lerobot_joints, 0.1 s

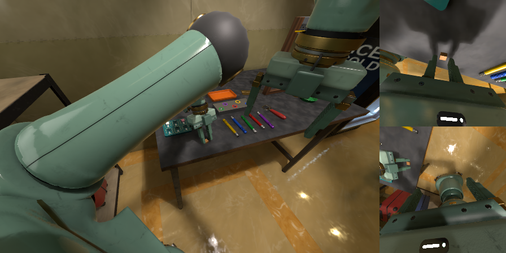R joints 134 9 -93 85 -100 116 -142, 475 13 1060, 0 0 -100, 0 -100 0, 110. L joints 131 -22 146 92 -85 -87 42, 530 195 822, -16 -41 -90, 92 -39 1, 27. Torso joints 202. Camera 196 48 1239, 59 42 -69, 58 -82 0
{"right_j1.pos": 134.1, "right_j2.pos": 8.5, "right_j3.pos": -92.5, "right_j4.pos": 84.8, "right_j5.pos": -99.8, "right_j6.pos": 116.0, "right_j7.pos": -142.0, "right_grip.pos": 100, "left_j1.pos": 130.9, "left_j2.pos": -22.4, "left_j3.pos": 145.7, "left_j4.pos": 91.9, "left_j5.pos": -84.8, "left_j6.pos": -87.3, "left_j7.pos": 42.2, "left_grip.pos": 25, "t1.pos": 202.4}

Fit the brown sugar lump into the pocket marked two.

{"right_j1.pos": 134.1, "right_j2.pos": 8.5, "right_j3.pos": -92.5, "right_j4.pos": 84.8, "right_j5.pos": -99.8, "right_j6.pos": 116.0, "right_j7.pos": -142.0, "right_grip.pos": 100, "left_j1.pos": 130.8, "left_j2.pos": -22.5, "left_j3.pos": 145.7, "left_j4.pos": 91.9, "left_j5.pos": -84.7, "left_j6.pos": -87.3, "left_j7.pos": 42.2, "left_grip.pos": 0, "t1.pos": 202.4}
